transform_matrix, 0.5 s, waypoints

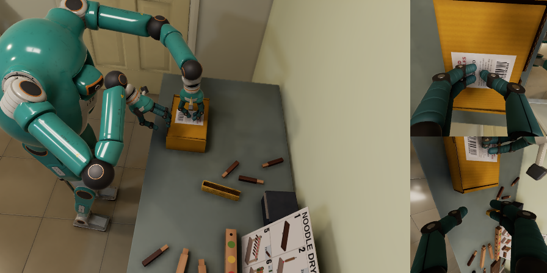R 433 -127 1016, 62 2 -79, 79 1 62, 40, tips 0 -29 146, 12 28 147, -12 28 147. L 534 5 942, 6 1 -100, -100 -2 -6, 5, tips 0 11 144, 12 -12 146, -12 -12 146. Base. Camera 572 -923 1956, 2 63 -77, 99 9 10
right matrix: -0.022 0.787 0.617 0.433 1.000 0.012 0.020 -0.127 0.009 0.617 -0.787 1.016; gripper: 0.040; thumb: 0.000 -0.029 0.146; index: 0.012 0.028 0.147; middle: -0.012 0.028 0.147
left matrix: 0.020 -0.998 0.058 0.534 -1.000 -0.020 0.007 0.005 -0.006 -0.059 -0.998 0.942; gripper: 0.005; thumb: 0.000 0.011 0.144; index: 0.012 -0.012 0.146; middle: -0.012 -0.012 0.146
base: 0.000 0.000 0.000

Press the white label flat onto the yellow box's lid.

right matrix: -0.022 0.788 0.616 0.434 1.000 0.012 0.020 -0.127 0.008 0.616 -0.788 1.015; thumb: 0.000 -0.030 0.145
left matrix: 0.022 -0.998 0.053 0.498 -1.000 -0.022 0.004 0.004 -0.003 -0.053 -0.999 0.943; gripper: 0.009; thumb: 0.000 0.013 0.146
